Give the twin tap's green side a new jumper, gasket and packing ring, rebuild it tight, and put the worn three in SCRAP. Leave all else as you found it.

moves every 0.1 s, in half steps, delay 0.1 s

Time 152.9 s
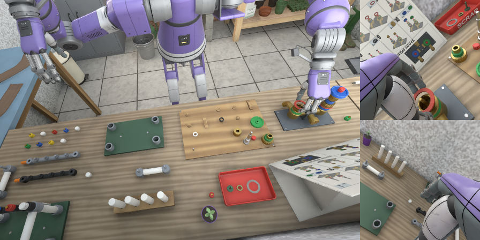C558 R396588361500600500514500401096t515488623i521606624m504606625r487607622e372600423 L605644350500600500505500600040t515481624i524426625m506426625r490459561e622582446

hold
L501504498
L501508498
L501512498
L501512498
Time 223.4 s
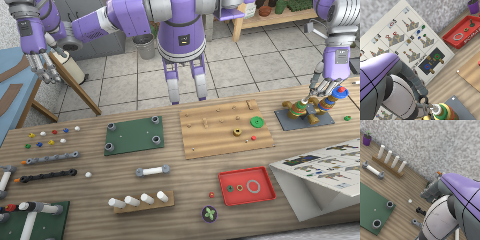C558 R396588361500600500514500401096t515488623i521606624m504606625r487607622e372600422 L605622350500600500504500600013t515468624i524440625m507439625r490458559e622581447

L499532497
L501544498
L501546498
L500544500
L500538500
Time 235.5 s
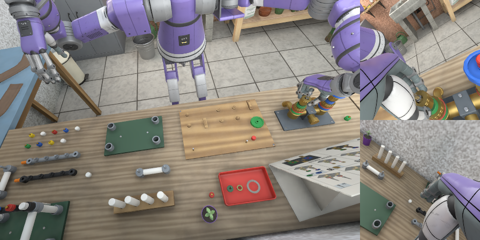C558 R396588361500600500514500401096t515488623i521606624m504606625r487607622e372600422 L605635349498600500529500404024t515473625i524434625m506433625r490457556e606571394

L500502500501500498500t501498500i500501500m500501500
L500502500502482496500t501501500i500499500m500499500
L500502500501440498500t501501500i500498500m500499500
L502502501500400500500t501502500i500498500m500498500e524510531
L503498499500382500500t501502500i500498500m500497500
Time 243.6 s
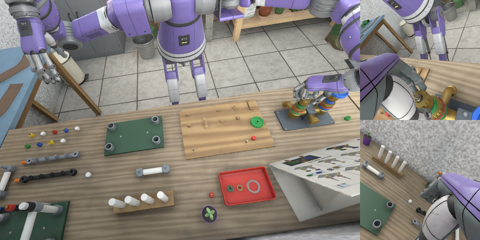C558 R396588361500600500514500401096t515488623i521606624m504606625r487607622e372600423 L606636349501600500588499452032t515476624i524429626m506428625r489457556e612574403

L498500504499382502500m500501500r500501505
L498500504497382501500i499500500r501501505
L499500502498382499500r501501505
L497500501498386499500r500501505
L496500500497396501500r500501504
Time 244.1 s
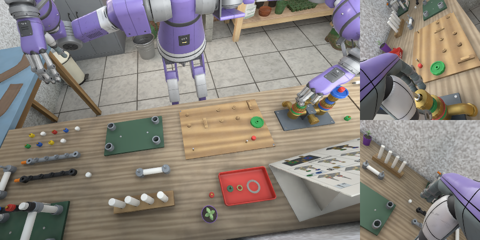C558 R396588361500600500514500401096t515488623i521606624m504606625r487607622e372600423 L606636350501600501585499553035t515478624i524428625m506428625r490459562e621577431

L496498500497404501500
L497498501500406500500
L498500499500408500500
L497500497498408499500
L499500497497406501500
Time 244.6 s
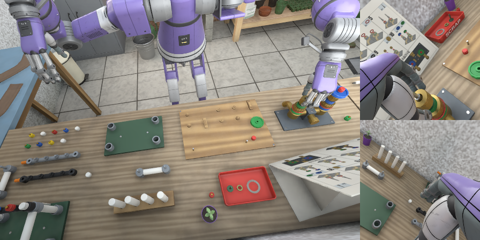C558 R396588361500600500514500401096t515488623i521606624m504606625r487607622e372600423 L605636350501600501515499599035t515478624i523428625m506428625r490460566e622582446

L499498497497402501500
L499498497498396499500e503480441
Re499498502 L500500496500388500500e498464410
L500498496500382500500
L503498497501380498500
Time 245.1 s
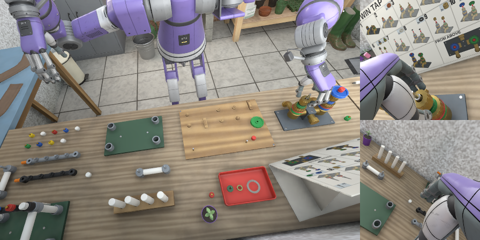C558 R396588361500600500514500401096t515488623i521606624m504606625r487607622e372600423 L604636350499600500434499575035t515478624i523428625m506428625r490460566e622578436

L501500498503380499500e468464377
L503502499503378499500
L503500499503380499500
L501500498503382499500e458494412
L500500500502380501500e459490425
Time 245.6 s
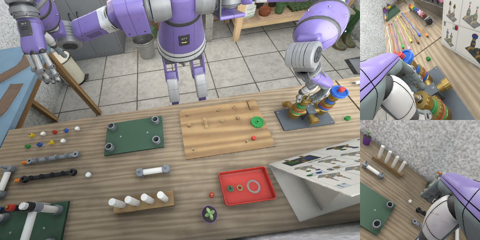C558 R396588361500600500514500401096t515488623i521606624m504606625r487607622e372600423 L605635349500600499402500481035t515478624i523428625m506428625r490460566e615571409

L500500500502384501500e463486442
L500500500500418500500
L501498498501466498500
hold
hold
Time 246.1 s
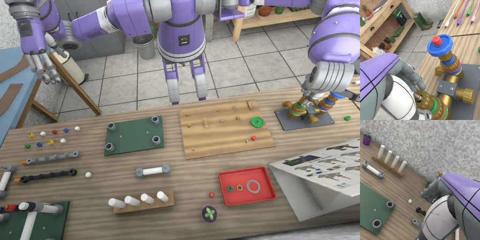C558 R396588361500600500514500401096t515488623i521606624m504606625r487607622e372600423 L605635349500600500444500417035t515478624i523428625m506428625r490460566e608570397

Lt500499500i500502500m500502500
Lt500495500i500505500m500505500
Li500505500m500505500
L500500500499502502500t500496500i500505500m500505500
L500500500499504502500t501500500i500501500m500501500
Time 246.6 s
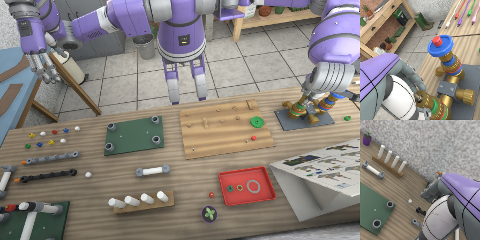C558 R396588361500600500514500401096t515488623i521606624m504606625r487607622e372600423 L605635349500600500444500417028t515474624i524432626m506431626r490460566e608570397

L500500500500512500500t501494498i500503499m500503498r500500499
L500500500500550500500t501488497i499506498m500506497r500500497e508484516
L498500499500590500500t501484496i499507498m500508497
L497500501498614499500r500500497
L499500502498618499500t500486496i499507498r500500497
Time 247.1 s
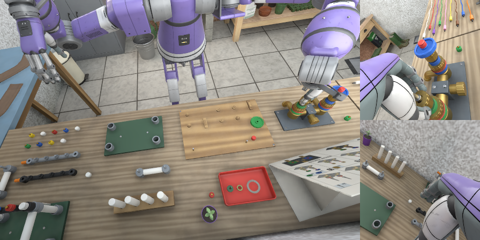C558 R396588361500600500514500401096t515488623i521606624m504606625r487607622e372599423 L605636349500600500414500449024t516472624i524433625m506432625r490460563e610568400

L499500502500614500500e537504584
L499500502502616501500r500500497
L499500502500616500500
L501500503500616500500r500499497
L501500503500618500500
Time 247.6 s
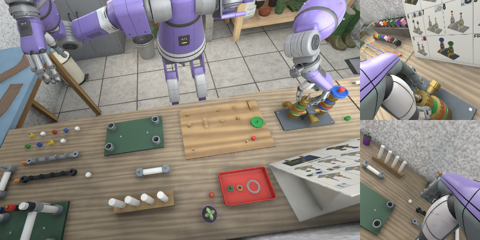C558 R396588361500600500514500401096t515488623i521606624m504606625r487607622e372600423 L605636349500600500412500547024t516472624i524433625m506433625r490460559e619571422

L501500503500616500500
L501500503500610500500t499486497r500499499
L501500503500602500500
L501500503501596503500
L504502502501594503500
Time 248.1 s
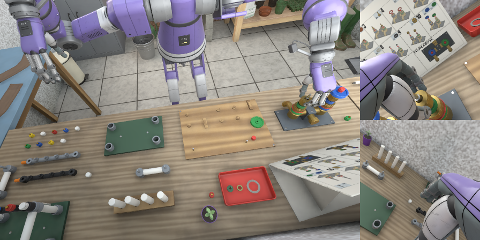C558 R396588361500600500514500401096t515488623i521606624m504606625r487607622e372600423 L605636350501600501488500599024t515472624i524433625m506432625r490458556e622582445

L504502502499592502500
L504500502500592500500
L502500501502594501500
L503502499502598501500t499488496r500499499
L503502499502608501500
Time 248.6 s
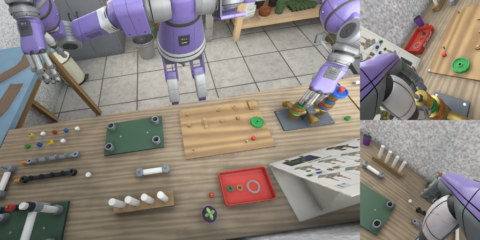C558 R396588361500600500514500401096t515488623i521606624m504606625r487607622e372600423 L605636350501600500564499577024t516471624i524432625m506432625r490458556e622580441

L503500499500614500500e486472393
L503500499502620501500
L501500498502618501500
L501500498503620499500e457488383
L501500498503618499500
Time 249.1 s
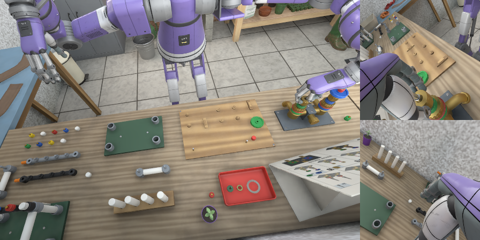C558 R396588361500600500514500401096t515488623i521606624m504606625r487607622e372600423 L606636350500600499599500488024t515472624i524432625m506432625r490457555e618575416

L501500498503620499500
L499500497503620499500e454492427
L499500497501618498500
L498498499501592498500
L500500500501550498500
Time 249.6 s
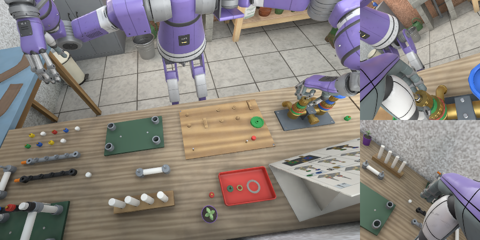C558 R396588361500600500514500401096t515488623i521606624m504606625r487607622e372599423 L606636349499600499541500409024t515472624i524433625m506432625r490457555e607573396

L500500500501514498500t498487497
hold
hold
Lt500493498i500503499m500504499
L500500500500492500500t501500500i500499500m500501500
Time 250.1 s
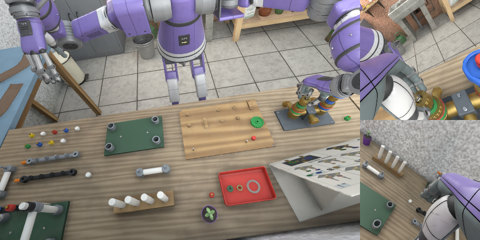C558 R396588361500600500514500401096t515488623i521606624m504606625r487607622e372600423 L606636349500600500529500404024t514472624i524433625m506432625r490457555e606573394

L500500500500454500500t500501500m500499500e507504505
L502500501500414500500t500501500i500498500m500498500
L501500503500390500500t500502500i500498500m500498500e530506543
L501500503500388500500t500503500i500498500m500498500
L501498503500386500500r500501501
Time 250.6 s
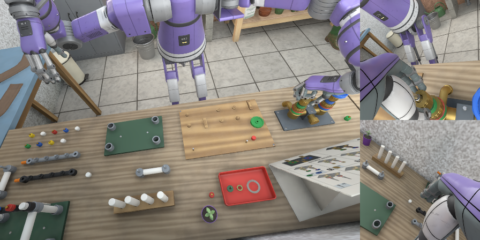C558 R396588361500600500514500401096t515488623i521606624m504606625r487607622e372600423 L606636349501600500578499437030t514475624i524430625m506430626r490457555e609574399

L499500502499388502500e544504594
L499500502499386502500t501501500r500502505
L498500504499384502500t501501500i500499500r500501505
L498500504498388499500r500501506
L499500502498388499500t500501500r500501505
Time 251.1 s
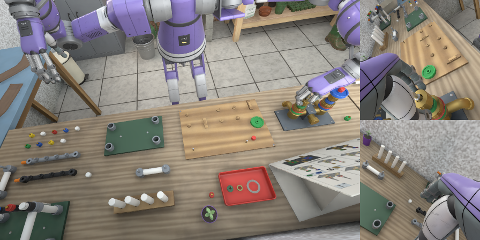C558 R396588361500600500514500401096t515488623i521606624m504606625r487607622e372600423 L606636350500600501595499531034t515477624i524429625m506428626r490459561e619576422

L497498501497394501500r500501504
L497498501497402501500
L496500500498404499500
L496500498498408499500r500500501
L496500498499410502500
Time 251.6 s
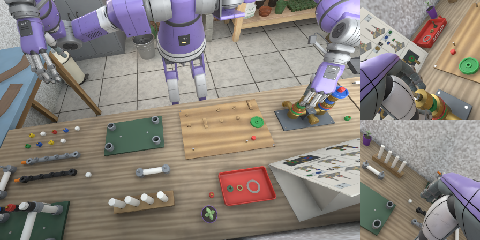C558 R396588361500600500514500401096t515488623i521606624m504606625r487607622e372600423 L605636350501600501535499594034t515478624i524428625m506428626r490460565e622581444

L498500499499406502500
L499498497498404499500
L499498497498400499500
L500498496498392499500e500474431
Re502502496 L502500496500386500500e496462405
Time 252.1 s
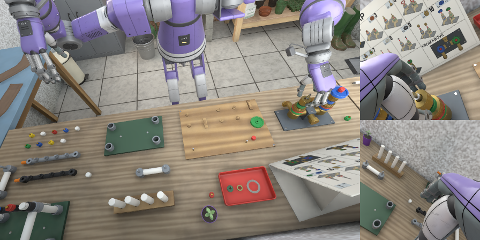C558 R396588361500600500514500401096t515488623i521606624m504606625r487607622e372600423 L605636350500600500453500588034t515478624i524428625m506428626r490460566e622581444

L502500496500386500500
L503502497501384498500
L501498498503384499500e469468381
L501500498503384499500
L503498499503384499500e462486407
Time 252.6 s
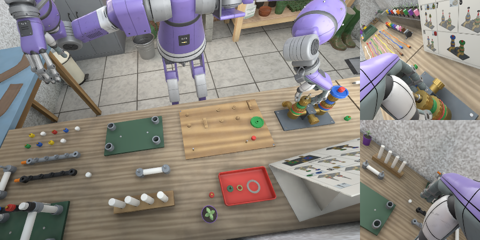C558 R396588361500600500514500401096t515488623i521606624m504606625r487607622e372600423 L605636349499600499401499510034t515478624i524428625m506428626r490460566e618573418

L500500500503414499500
L500500500502460501500
hold
hold
Lt500499500m500502499
